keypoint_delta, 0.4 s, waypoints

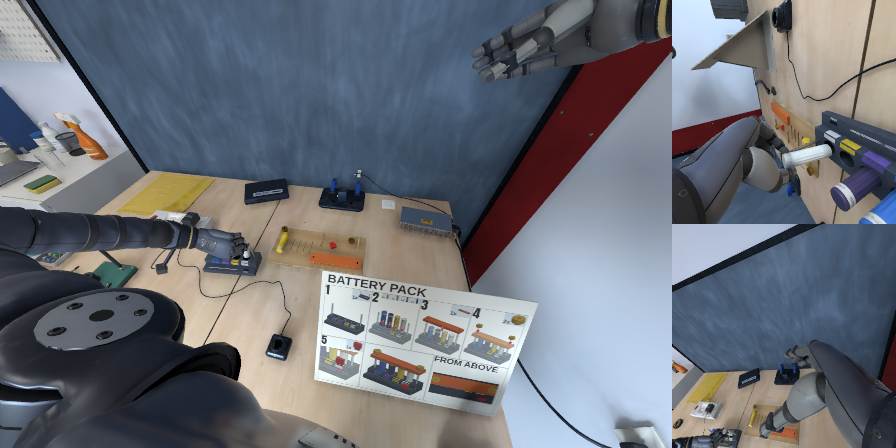R 211 73 386, -78 57 24, 29 0 96, 96, tips 15 -12 123, 21 106 124, 4 106 125, -13 107 122, -28 104 102. L -300 564 463, 29 61 73, -87 -15 46, 9, tips 15 -29 124, 15 -63 126, 6 -44 67, -10 -42 59, -22 -41 54. Base. Head 29 46. Camera 683, 0 72 70, 100 0 0

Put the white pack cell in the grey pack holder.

R500500500 L499507500512500495496497504t500494499i501506499m500500500r500500500l500500500 B500500500
